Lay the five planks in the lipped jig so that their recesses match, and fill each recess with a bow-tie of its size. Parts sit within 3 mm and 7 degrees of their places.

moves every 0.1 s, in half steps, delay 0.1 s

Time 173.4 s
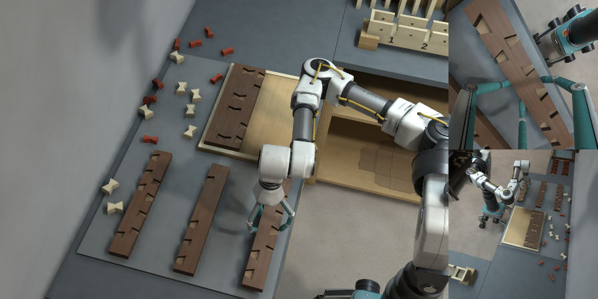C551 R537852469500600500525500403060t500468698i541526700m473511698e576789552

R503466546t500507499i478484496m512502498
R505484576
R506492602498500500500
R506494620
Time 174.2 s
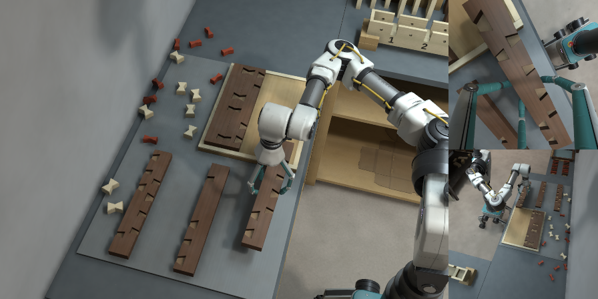C551 R539845501500600499525499403059t500469698i542525700m474511698e599786573

R506496628500500500500m512504498e589504548
R507496630e591504544
R509496630e587504538
R509494630500498500500e579502530
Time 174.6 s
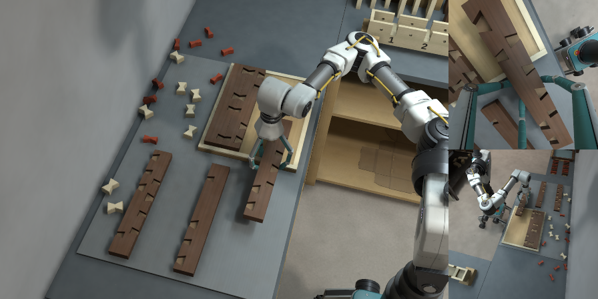C551 R540845521500600498525498403059t500469698i543525700m475511698e611786579

R506496628e570504525
R507496630e566502521
R507496630
R509496630500500500500t500506499i476486496m512504498
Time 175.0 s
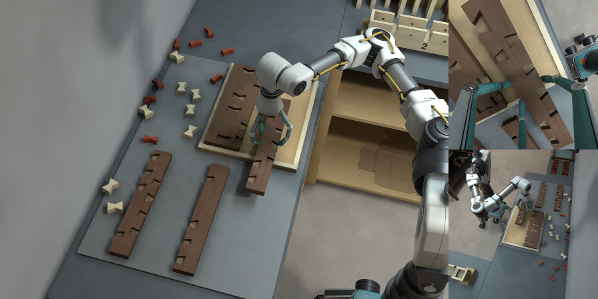C551 R541845544500600497526498403059t500469698i543525700m475512698e623787584

R508496628
R508496626
R506496618
R506498598
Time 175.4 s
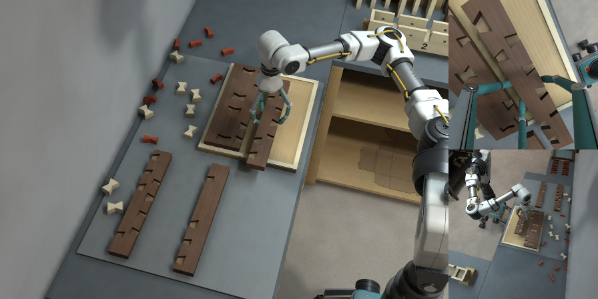C551 R542845567500600497526497403059t500469698i543525700m475512698e632787586

R505504572
R503508542
R502510520
R500506506500500500500
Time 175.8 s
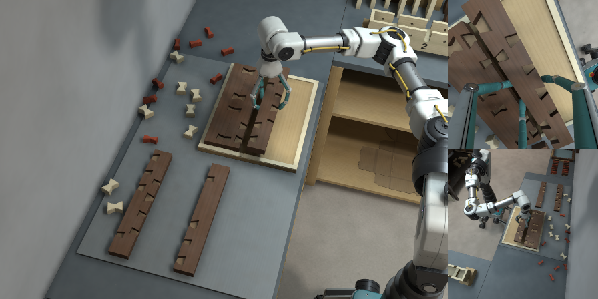C551 R542847582500600497526497403059t500469698i543525700m475512698e634788586

R502502500
hold
R502498496t500505499i475486496
R502496496
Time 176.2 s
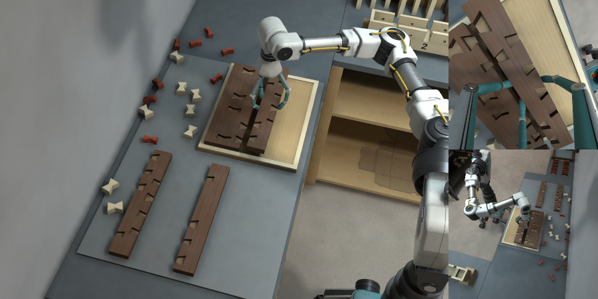C551 R542848583500600497526497403059t500469698i543525700m475512698e634788586

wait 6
R502494496t500504499m512505498
hold
hold
hold
R500494498498500500500
R500494498496500500500
R498496500494500502500i475487496m511505498
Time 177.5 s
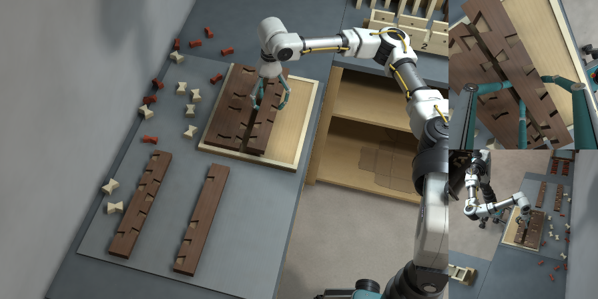C551 R542848583500600496526497403060t500469698i543525700m475512698e634788586

R498502500494500502500
R500508500494500502500e500498500
R500514498
R500518498
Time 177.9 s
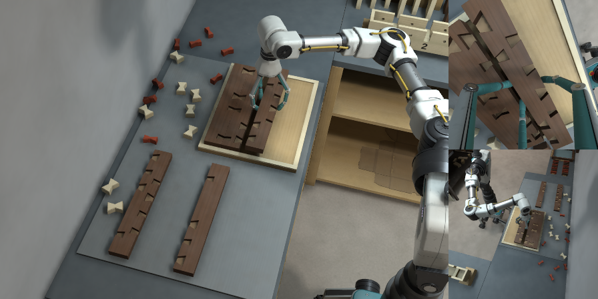C551 R542850583499600493526493404060t500469698i542526700m474512698e635788587

R502516498
R502512498
R502504500
R502500500
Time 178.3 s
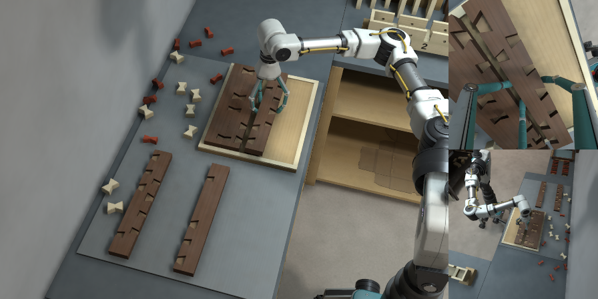C551 R542853583498600492526493404060t500469698i542526700m474512698e635789587

R502498504
R504498504
R504498502502500500500
R502500498504500498500
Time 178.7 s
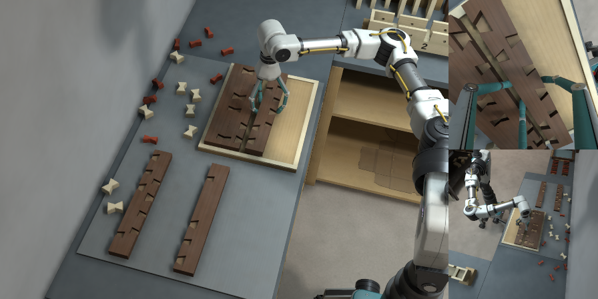C551 R542854584498600492526493404060t500469698i542526700m474512698e635789587

R500502496t501503500m511504498
R500502496504500498500
hold
hold
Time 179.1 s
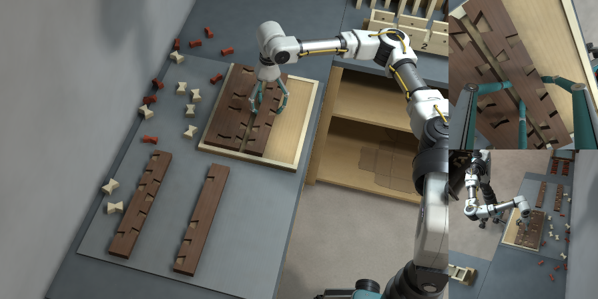C551 R542855584499600494526495404060t500469698i542526700m474513698e635789586

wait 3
R502496498t500502499i487493498m506502499
Rt500501500i500500501m500500501
Rt500499500i501500500m499501500
Rt500498500i501500500m498501500
Rt500497500i501500499m498502499
Rt500497500i501501500m498502500
Rt500487501i507503500m489508501
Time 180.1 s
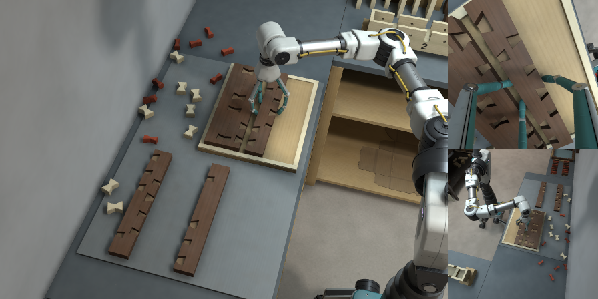C551 R542855584499600495526495403065t500467698i545528700m472513698e635789586

Rt500485501i508504500m486510501
Rt500488501i505502500
Ri500499499
Rt500497501i498498500m497502501
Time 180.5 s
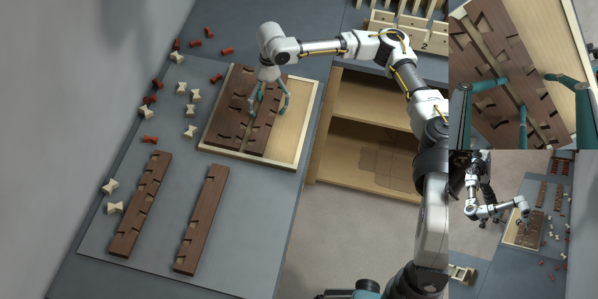C551 R542855584500600495526495403091t500452699i552531700m459523699e635789586

Ri500499500
R502498498500500502500t500498500i496497500
R502496498502500504500
R504494498504500512500i496498500
